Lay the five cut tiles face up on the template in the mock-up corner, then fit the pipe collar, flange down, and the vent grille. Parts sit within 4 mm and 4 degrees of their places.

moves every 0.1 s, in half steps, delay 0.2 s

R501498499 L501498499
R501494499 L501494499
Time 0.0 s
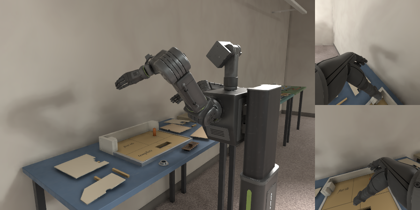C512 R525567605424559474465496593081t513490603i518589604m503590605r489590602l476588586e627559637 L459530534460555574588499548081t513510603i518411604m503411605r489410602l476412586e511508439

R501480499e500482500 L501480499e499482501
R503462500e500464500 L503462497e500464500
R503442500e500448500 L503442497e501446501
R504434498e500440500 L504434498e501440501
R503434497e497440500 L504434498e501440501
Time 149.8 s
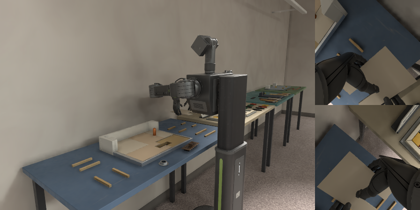C512 R559604725444561444544579542062t513502605i518577605m503576605r489577603l476579590e641538710 L543604709557560556542420543063t513498605i518422605m503423605r489423601l477422591e494553628

R445494364499508501500 L436494370499510499500e410488397
R446494365499508501500 L439496370499512499500e418492391
R446494365500510500500i500499500 L439496370500512500500i500502500r501502500e426494385
R446492368499510499500 L439496373500512500500e436496383
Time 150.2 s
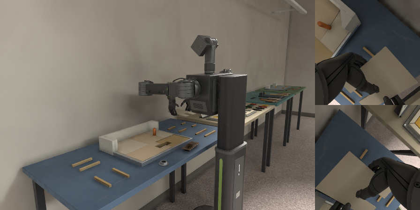C512 R550602705441561446546579540061t513502605i518575605m503576605r490577602l476579590e637536711 L533601690559560554544420541062t513498605i517424606m503423605r489422602l477422591e477548614

R446494371499508499500 L441498377499510499500e446492384
R453494388497508500500i500500501 L447498391497508500500i500501500r500501500
R464496408499506501500 L458498412497506500500
R475496438 L473498441
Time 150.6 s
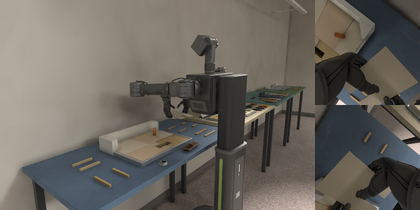C512 R541601684439561450548579538061t513502605i518575605m503576605r490577602l476579590e625532713 L523601670562560550546420538062t513498605i517425605m503423605r490423602l477422591e466546595

R488498465i500499500 L487500467i501500500
hold
Ri500499499 L500500494500502500500r499500500
hold
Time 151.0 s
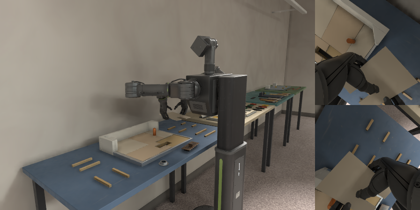C512 R536600672437561451549580536062t513502605i518577606m503576605r490577602l476579590e615531714 L518600658564560548547420537062t513498605i517424605m503423605r490423602l477422591e462546584

hold
Li499500500
hold
R500498500 L500498500
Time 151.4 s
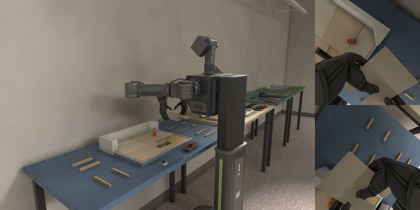C512 R536601672437560451549580536062t513502605i518576605m503576605r490577602l476579590e615531714 L518600658564560548547420537062t513498605i518424605m503423605r489423602l477422591e462546583

R500498503 L500498503 B498500500
R497498506 L497498506r501500500 B496501501
R499498507 L498498509 B495501502
R496498510500502500500i499500500 L496498510 B494501502
R495500514 L494500516500502500500 B493502502
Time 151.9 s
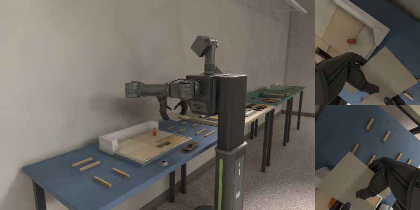C512 R536601672437560451549580536062t513502605i518576605m503576605r490577602l476579590e615531713 L518600658564560548547420537062t513498605i517424605m503423605r489423602l477422591e463546582

R492500520e497496500 L492500520 B491502502
R491498522i500500501 L490498523i501500500 B490502503
R490498523 L490498523 B489502503
R490498526500502500500 L490498526500502500500 B488503503
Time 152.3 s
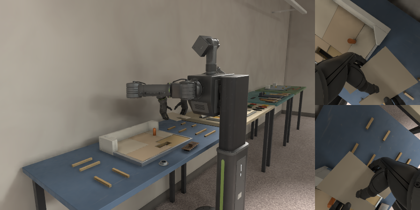C512 R536601671437560451549580535062t513502605i517576605m503576605r490577602l476579590e616531711 L518601658564560548547420537062t513498605i517424605m503423605r490423602l477422591e465546581

R490498529 L487498529i500501500 B487503503
R487498532501504499500i501499500 L486498533 B486503504
R488498533 L486498536r499501500 B486503504
R486498536 L486498539501502501500 B485503504
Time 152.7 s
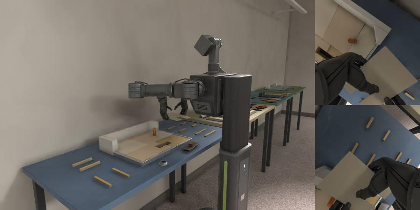C512 R536601671438560450549580535062t513502605i517577606m503576605r490577602l476579590e618531707 L518600657564560547547420537062t513498605i518423605m503423605r490423602l477422591e468546578

R486498536501502501500 L484498540 B484503505
R486498539 L484498540 B483503505
R485498539501504501500i500499499r499499500 L484498540500502500500i499501500 B483503505
R484498540 L482500541 B483503504
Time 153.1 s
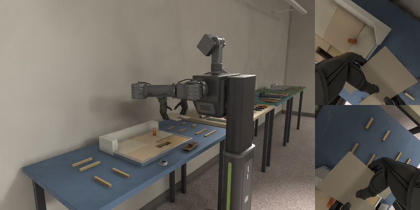C512 R536601671438561450549579536062t513502605i518577606m503576605r490577602l476579590e620531702 L518600657564560548547420537062t513498605i518423605m503423605r489423602l477422591e473546576

R484500540500504500500 L482500541500502500500 B483504505
R484500543i499499500 L481500543500502500500 B483504505
R483498540 L482498541r501500500 B483504505
R483496540500502500500r501499501 L482496541501502501500 B483503504
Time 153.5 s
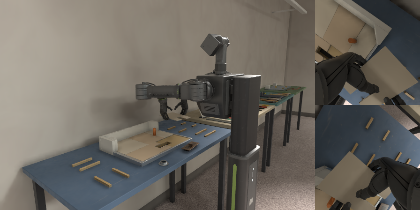C512 R536600671437561451549580536062t513502605i518576605m503576605r489577602l476579590e622532697 L518600657564560548547420538062t513498605i517424605m503423605r489423602l477422591e479547573

R486498540e489500500 L485496541501502501500 B484503504
R486498540501504501500i500500501e484496499 L484498541i501501501 B484503505
R486500537e489500500 L484498541500502500500 B484503505
R484498535e486504500 L484500538 B485503504
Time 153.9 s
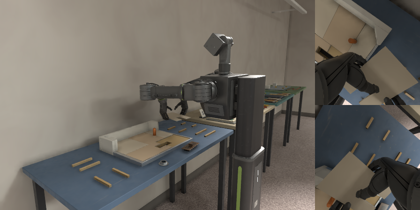C512 R536600671438560450549580536062t513502605i517576605m503576605r489577603l476579590e623533691 L518600657564560548547420538062t513498605i517424605m503423605r490423602l477422591e486547571

R487498532500502500500r500499499 L485498534501502501500r500501500 B486503504
R487498532 L487500532i500502500 B487503504
R487498529500502500500 L487498529 B487503504
R490498527 L488498528500502500500 B489503503
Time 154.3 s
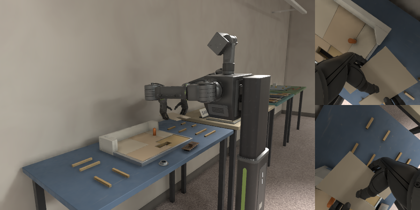C512 R536601671437560450549580536062t513502605i517577606m503576605r490577603l476579590e624533686 L518600657564560547547420538062t513498605i518423606m503423605r490423602l477422591e492548570

R491498522 L490498524 B490502503
R491498520500502500500i501499499 L491498522 B491502502
R491498520 L492498521 B492501502
R492498515r501500500 L494498517i499501499 B493501502
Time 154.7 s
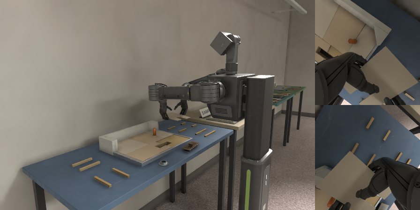C512 R536601671438560450548580536062t513502605i517577606m503576605r489576602l476579590e624534682 L517600657564560547547420538062t513498605i518424606m503423605r490423602l477422591e498548570

R495498513503502500500 L495498513r499500500 B494501502
R497498508 L496498507 B496501501
Rr499500500 L497498503 B498501500
R497498503 Li500499500
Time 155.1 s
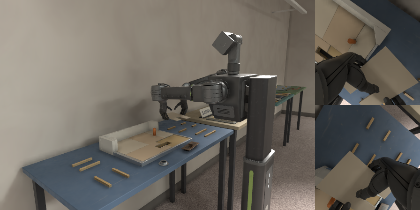C512 R535601671438560450549580536062t513502605i518576605m503576605r490577602l476579590e624535680 L518601658564560548547420538062t513498605i517425605m503423605r490423602l477422591e502548570

R499498501i499500501
hold
Lr501500500
Li500500501
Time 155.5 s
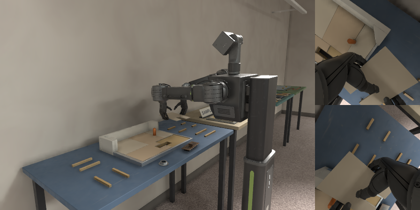C512 R535601672437561451549580536062t513502605i518576605m503576605r489577602l476579590e624535679 L517601658564560548547420538062t513498605i517424605m503423605r489423602l477422591e503549570

hold
Ri500498500 L500498497
Li501502500
hold
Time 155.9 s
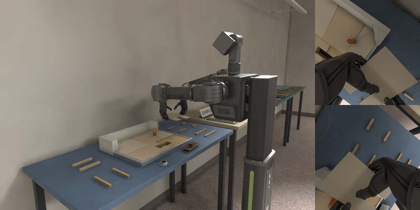C512 R535601672437561451549580536062t513502605i517577606m503576605r489577602l476579590e624535679 L517601658564560548547420538063t513498605i517422605m503423605r490423602l477422591e503549570

hold
R502498496 Li500501500
hold
hold
R505500470500514500500 L499500482500514500500r499501500e497494500
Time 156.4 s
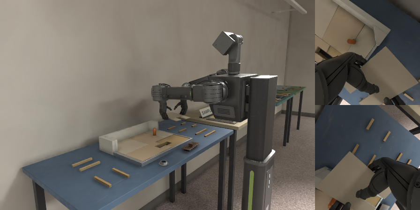C512 R535601672437561451549580536062t513502605i517576606m503576605r489577602l476579590e624535679 L517601658564560548547420538062t513498605i518424605m503423605r490423602l477422591e503549570

R512500442500530500500 L497500467500530500500e492486488
R517500416500544500500r501499501 L494502453500544500500e489476488
R519502400499552499500i501500500 L496500446500552500500e489470488
R518500393499554499500 L496502443499556501500i499501500e493466490
R518504390497556497500 L498502442497558500500e496464493
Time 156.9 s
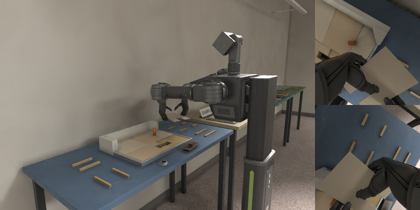C512 R536601666432561459553579530062t513502605i517576605m503576605r489577602l476579590e625533679 L517601654569560540551420532062t513498605i518424605m503423605r489423602l477422591e501547568

R515502390499558499500 L500502442497558500500e497464494
R514504389499558499500 L503502442497558500500r501501500e499466496
R512502387497558500500i499499500r499499499 L506502442499558501500e500464497
R509502387497558500500 L509502442499558501500e503460497
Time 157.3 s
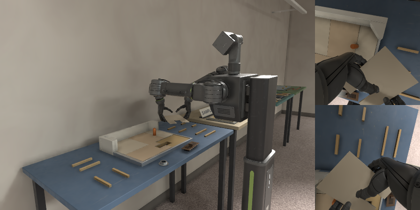C512 R539602650423561482560579512062t513502605i518577605m503576605r490577603l476579590e622528678 L517602645578561516559421515062t513498605i517424605m503423605r489423602l477422591e500541566

R506502387497558500500 L510502441499558501500e506456500
R504504387497558500500 L512502442499558501500i501501500e503468497
R502504385497558500500 L513502441499558501500e499480493
R501504387497558500500 L515504440499558501500e496484487
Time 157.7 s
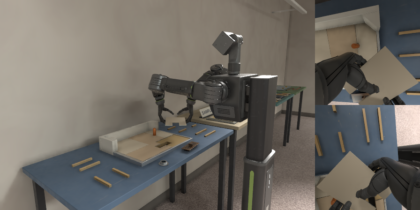C512 R540602633421561506561579492062t513502605i517577605m503576605r489577602l476579590e609526674 L518602635578561490561421496062t513498605i517424605m503423605r490423602l477422591e500534565

R498504387497558500500 L518504437499558501500e499476490
R498506390497558500500 L520506437499558501500e500476492
R496520399497552500500e398512412 L522520441499552501500e500488494
R496538414497544500500e412516415 L519538450500544500500e499506499
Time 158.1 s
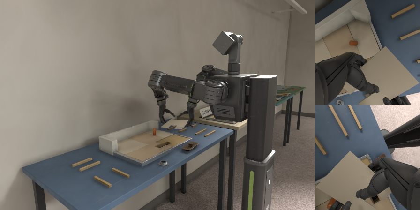C512 R540603616427562530555579473062t513502605i517577605m503576605r489577602l476579590e590527664 L520603625571562465558421477062t513498605i518424605m503423605r490423602l477422591e499530563

R498560442499530501500r500500501e436530434 L514560465500530500500i500500501r499500501
R500574467499518501500e458546458 L508574479500518500500
R502576487e477550481 L506576492i499500500e498554513
R504566496 L504566499r500501500e500550511
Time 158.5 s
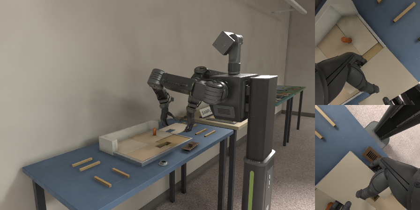C512 R539608602437562548546579459062t513502605i517577605m503576605r489577602l476579590e575530651 L522608616559562448550421463062t513498605i518424605m503423605r490423602l477422591e499529562

R504544499r501499500 L504544499e498540507
Ri501499500
Rr501499499 Lr500501499
hold
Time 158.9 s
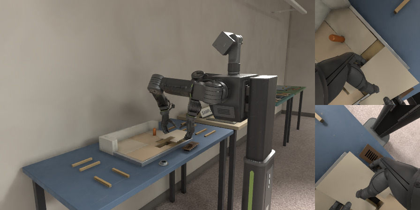C512 R539619601439562550544579457062t513502605i517577605m503576605r489577603l476579590e571537648 L522619615557561446548421462062t513498605i517423605m503423605r489423603l477422591e499536564

hold
Rr499500500 L503498500i501501500
Ri499499500
hold
